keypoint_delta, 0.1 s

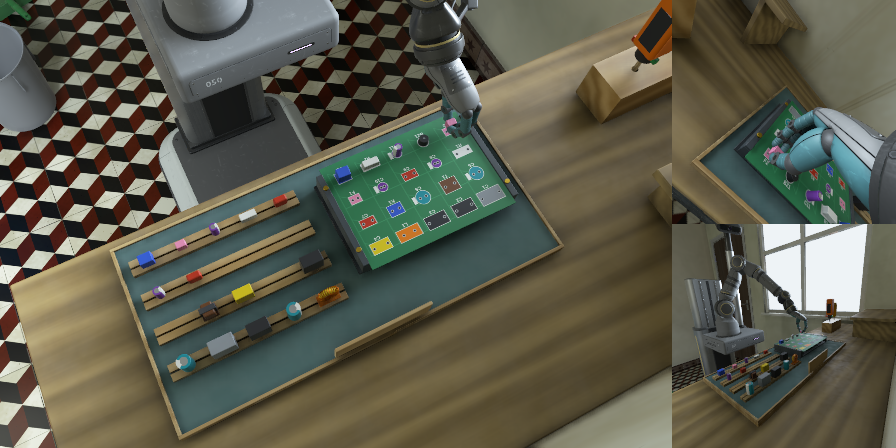R 175 730 465, 0 100 0, 49 0 -87, 6, tips 13 29 104, 20 48 105, 6 47 105. Base. Camera 796, 0 92 38, 100 -1 0

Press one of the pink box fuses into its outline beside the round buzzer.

R500502500501501494498501504t501512496i499494498m499493497 B500500500
